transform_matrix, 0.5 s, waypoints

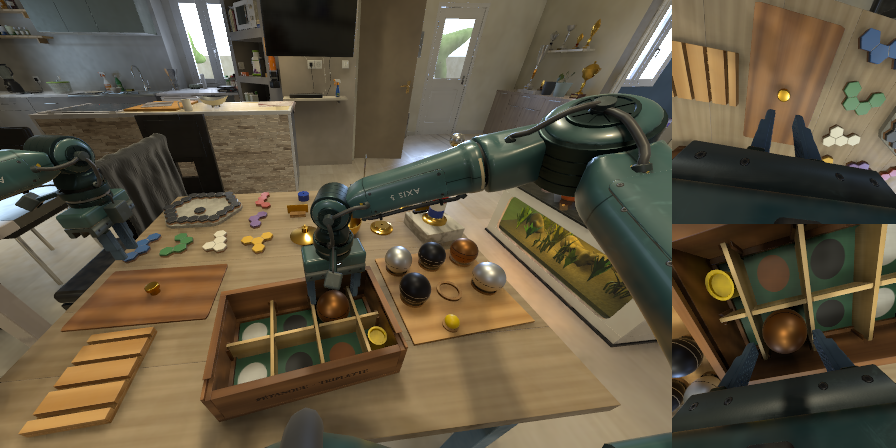R 427 -40 94, 0 0 -100, -13 99 0, 77. L 550 408 152, 0 1 -100, 100 -2 0, 26. Base. Camera 117 -10 486, 82 -9 -57, -11 -99 0
right matrix: -0.992 -0.126 0.001 0.427 -0.126 0.992 0.000 -0.040 -0.001 0.000 -1.000 0.094; gripper: 0.077
left matrix: 0.016 1.000 -0.003 0.550 1.000 -0.016 0.009 0.408 0.009 -0.003 -1.000 0.152; gripper: 0.026
base: 0.000 0.000 0.000

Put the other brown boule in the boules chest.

right matrix: -0.870 -0.494 -0.006 0.464 -0.494 0.870 0.002 -0.138 0.004 0.004 -1.000 0.143
left matrix: 0.023 1.000 0.000 0.550 1.000 -0.023 0.008 0.407 0.008 0.000 -1.000 0.153
base: -0.001 0.000 0.000
